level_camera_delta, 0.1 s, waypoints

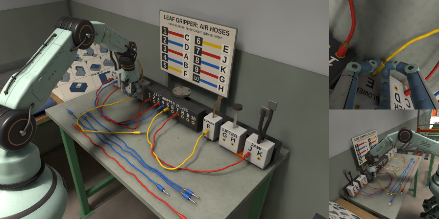R -167 694 1212, 4 100 4, -81 1 59, 7, tips 0 -15 145, 7 7 142, -6 8 142. Base. Camera 752, 0 54 84, 100 0 0

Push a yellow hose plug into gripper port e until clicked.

R504500504513500486493t500518489i485488488m514487488 B500500500
